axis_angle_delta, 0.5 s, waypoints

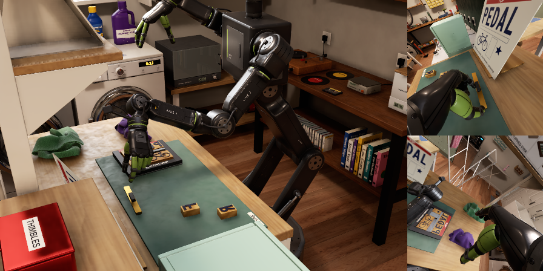R 424 52 398, 0 0 -100, 100 0 0, 96, tips 15 -12 123, 21 106 124, 4 106 125, -13 107 122, -28 104 102. L 616 359 77, 35 5 -93, 11 -99 -1, 32, tips 15 -14 125, 15 -79 126, 6 -44 74, -10 -40 65, -21 -39 59. Base. Camera 790 1551 788, -30 -84 -44, -94 34 -2

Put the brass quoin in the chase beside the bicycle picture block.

right position: 0.0 0.0 0.0; rotation: -0.51 0.82 0.26 0.1
left position: 0.6 5.7 -1.8; rotation: -0.07 0.99 -0.16 20.6; gripper: 3.5; thumb: 0.0 0.2 0.0; index: 0.0 -0.2 0.0; middle: 0.0 0.0 0.0; ring: 0.0 0.0 0.1; little: 0.0 0.0 0.1
base: 0.0 0.0 0.0
